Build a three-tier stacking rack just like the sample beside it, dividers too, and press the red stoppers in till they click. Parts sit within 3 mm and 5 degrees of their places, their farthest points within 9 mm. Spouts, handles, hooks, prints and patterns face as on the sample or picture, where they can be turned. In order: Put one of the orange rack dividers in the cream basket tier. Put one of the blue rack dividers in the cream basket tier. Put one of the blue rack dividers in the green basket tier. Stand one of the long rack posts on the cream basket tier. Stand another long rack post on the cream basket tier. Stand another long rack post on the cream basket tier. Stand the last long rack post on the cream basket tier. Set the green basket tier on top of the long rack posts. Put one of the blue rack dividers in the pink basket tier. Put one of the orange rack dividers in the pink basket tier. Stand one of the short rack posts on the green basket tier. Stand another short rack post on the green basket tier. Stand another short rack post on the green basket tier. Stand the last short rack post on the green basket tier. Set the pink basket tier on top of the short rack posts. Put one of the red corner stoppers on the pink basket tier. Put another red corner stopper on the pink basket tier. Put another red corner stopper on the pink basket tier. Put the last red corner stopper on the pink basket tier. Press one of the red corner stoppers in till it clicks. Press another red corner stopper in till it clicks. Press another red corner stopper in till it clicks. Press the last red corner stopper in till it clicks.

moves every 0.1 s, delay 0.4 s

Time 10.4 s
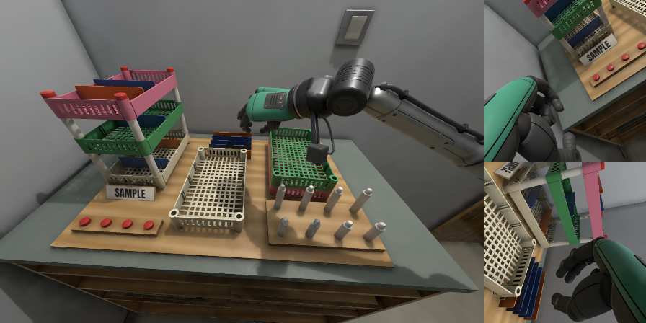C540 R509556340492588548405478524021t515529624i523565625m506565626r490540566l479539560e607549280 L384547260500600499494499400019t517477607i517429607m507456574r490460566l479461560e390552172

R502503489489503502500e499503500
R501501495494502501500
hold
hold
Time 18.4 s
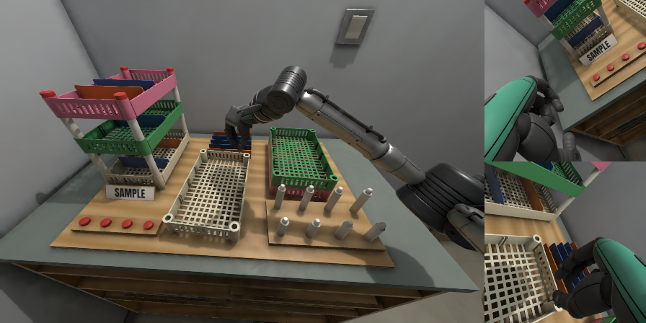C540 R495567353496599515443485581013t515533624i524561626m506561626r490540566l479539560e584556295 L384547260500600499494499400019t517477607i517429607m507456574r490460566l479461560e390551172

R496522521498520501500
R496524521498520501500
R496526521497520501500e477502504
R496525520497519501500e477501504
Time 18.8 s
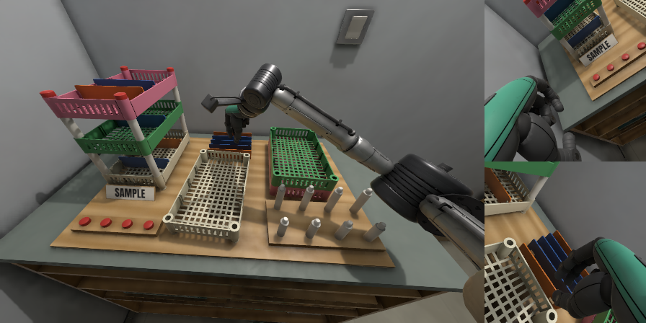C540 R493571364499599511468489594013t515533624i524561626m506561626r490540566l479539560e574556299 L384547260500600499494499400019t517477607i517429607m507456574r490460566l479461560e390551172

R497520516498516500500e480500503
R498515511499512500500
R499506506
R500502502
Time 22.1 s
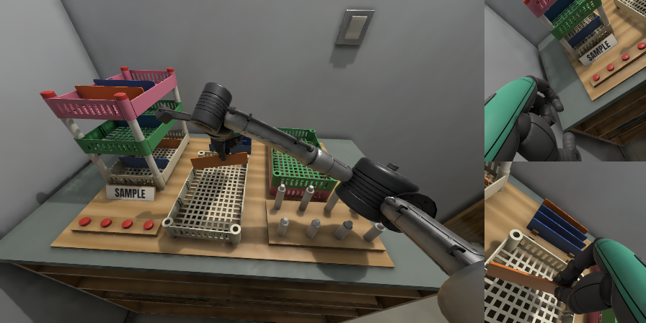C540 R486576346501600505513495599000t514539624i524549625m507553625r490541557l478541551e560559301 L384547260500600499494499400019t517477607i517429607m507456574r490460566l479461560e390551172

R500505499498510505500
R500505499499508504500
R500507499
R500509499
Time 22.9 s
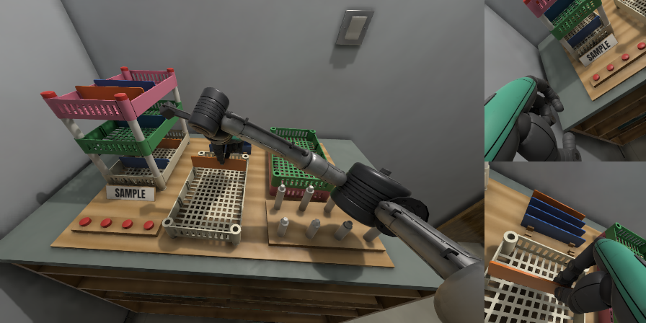C540 R485579345492600503532499595000t514539624i523550625m507553624r490542556l478541551e559563300 L384548260500600499494499400019t517477607i517429607m507456574r490460566l479461560e390552172

Rt505521491r500501499
hold
hold
R500505500
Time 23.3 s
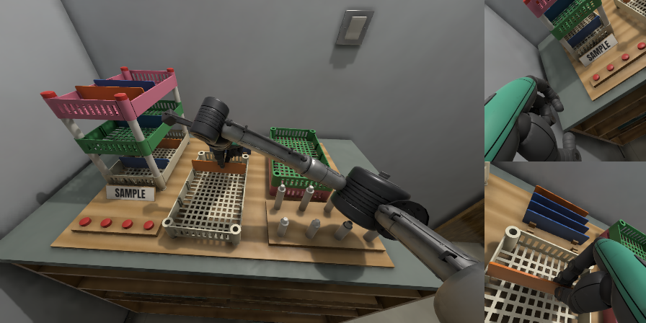C540 R485582345493600503531499595000t514539624i523550625m507553625r490542556l478541551e559564299 L384548260500600499494499400019t517477607i517429607m507456574r490460566l479461560e390552172

R500510500
R500514500501500501500
R500513500t504516494i499496498m499494497
R500509499t501505498i500499500m499498499
Rt500499500i500501500m500501500
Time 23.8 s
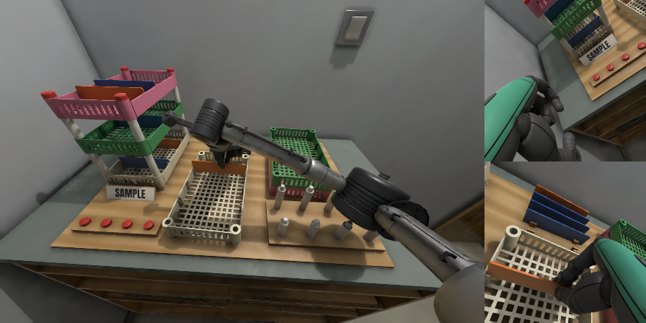C540 R485584345493600503531499595000t514539624i523550625m507553625r490543556l478541551e559565299 L384548260500600499494499400019t517477607i517429607m507456574r490460566l479461560e390552172

Rt500499500i500502501m500501500
Rt500499500m501502500
Rt501499500i500504501m500503500
Rt501495500i500508500m500506500r500499501l500499501
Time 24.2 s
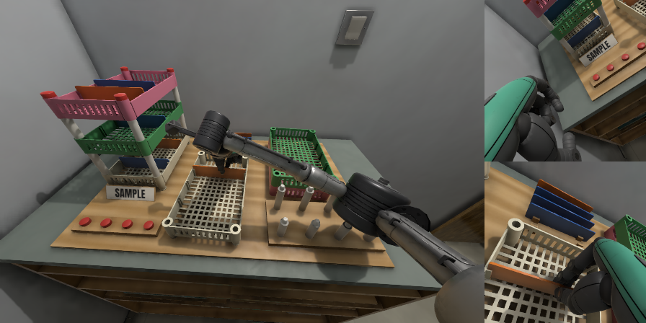C540 R485588345492600504531499595000t514537624i523550626m507554625r490543556l478541551e560567298 L384547260500600499494499400019t517477607i517429607m507456574r490460566l479461560e390552172

Rt501494499i501516500r500497503l501498503
Rt500497500i501512500r500498506l501498505
Rt500501500i501504499r500499504
R501498500r500500503
R501489501i500497499r500501504l500501503
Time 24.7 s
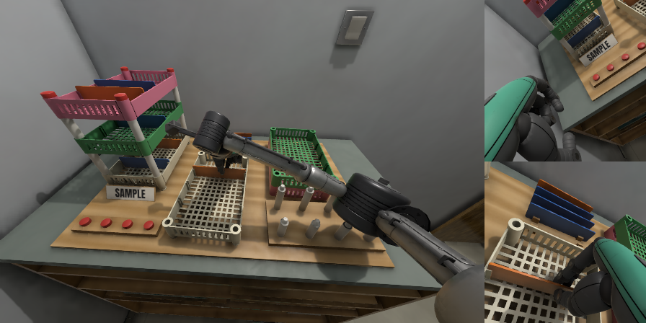C540 R485588345492600504531499595011t515532624i523557626m507560625r490541557l478540552e560567298 L384547260500600499494499400019t517477607i517429607m507456574r490460566l479461560e390552172

R501481505500499500500l500500504
R501480521501497498500r500500502l500500503
R502486539502494497500r500500502
R503495551504493496500e496482507
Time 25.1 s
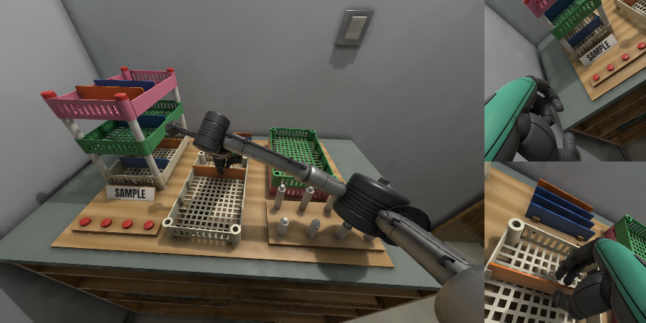C540 R485587345492600504531499595013t515533624i524562625m507561625r490540562l479539556e560566298 L384547260500600499494499400019t517477607i517429607m507456574r490460566l479461560e390551172

R504503555504493495500r500500501e496485505
R504508555504493495500e491488504
R503511551504493496500e489491503
R503510542504494497500
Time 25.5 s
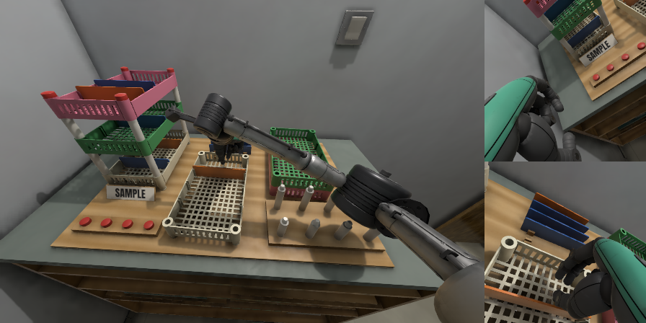C540 R486581358495600506525496597013t515533624i524561625m507561625r490541566l478539559e558560301 L384548260500600499494499400019t517477607i517429607m507456574r490460566l479461560e390552173

R502508530503496498500
R501503516
R500501506502499500500
hold
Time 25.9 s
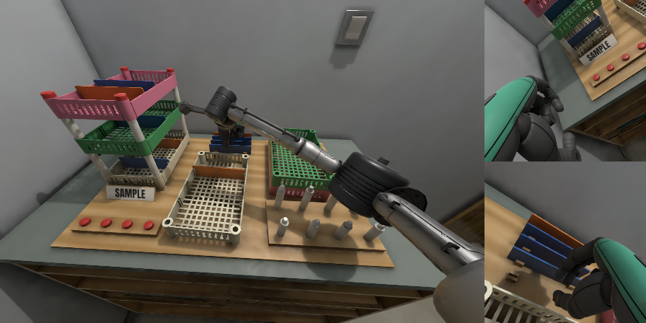C540 R488584377500600509516491598013t515533624i524561625m507561625r490541566l478539559e554556302 L384548260500600499494499400019t517477607i517429607m507456574r490460566l479461560e390552172

hold
R500500499500500500500
R500503500
R500508499
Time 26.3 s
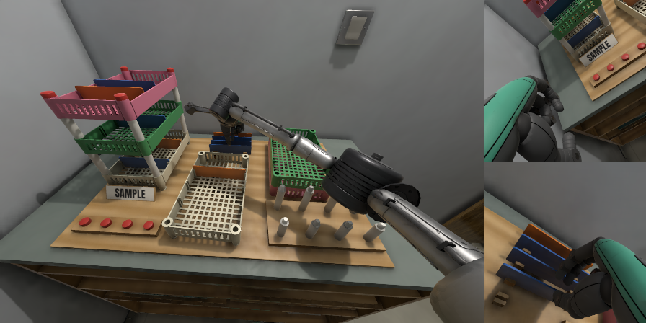C540 R488586383502599511513489598013t515533624i524561625m507561625r490541566l478539559e553555302 L384548260500600499494499400019t517477607i517429607m507456574r490460566l479461560e390552172

R500513499500500499500
R500516500
R500516500
R500515500
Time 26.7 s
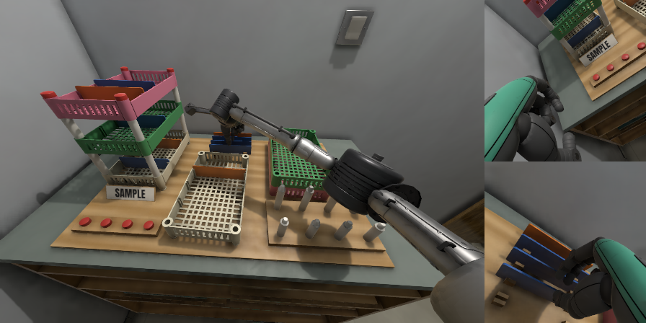C540 R488587383502599511513489598013t515533624i524561625m507561625r490541566l478539559e553556302 L384548260500600499494499400019t517477607i517429607m507456574r490460566l479461560e390551172

R500510500t500504500i500496500m499496500
R501505502
Rt500504500i500496500m500496500
Rt500504500i500496500m500496500
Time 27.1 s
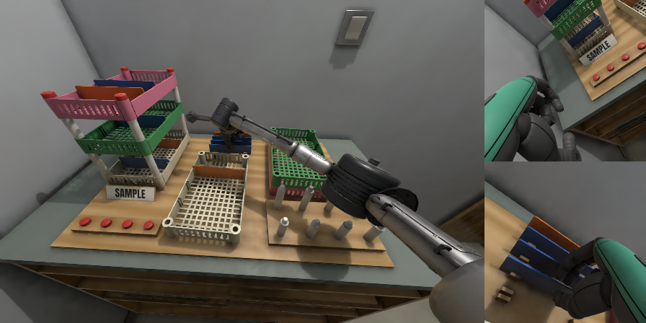C540 R488593383502599511513489598013t515533624i524561625m507561625r490541566l478539559e553559301 L384548260500600499494499400019t517477607i517429607m507456574r490460566l479461560e390551172

R500493500t500504500i500496500m500496500
R500483500t500504500i500495500m500496500
R499470495t500501500m500499500
R498460485t501508497i499498499m500497498r500500499
